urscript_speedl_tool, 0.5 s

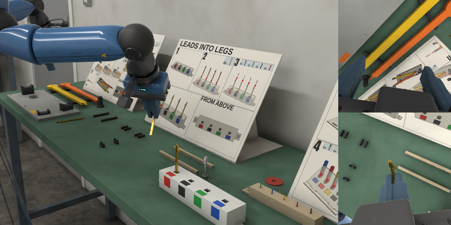R -37 283 901, 13 83 54, 95 4 -30, 4. L -433 258 1468, 25 94 23, 26 -29 92, 94. Base. Camera 416, 0 30 95, 100 0 0

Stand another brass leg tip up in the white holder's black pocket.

speedl(in_tool([-0.137, 0.184, -0.119, -0.56, 0.75, 0.41]), a=5) # right
rq_move(255) # right
speedl(in_tool([0.000, 0.000, 0.000, 0.00, 0.00, 0.00]), a=5) # left
rq_move(0) # left
set_base([0.000, 0.000, 0.000])
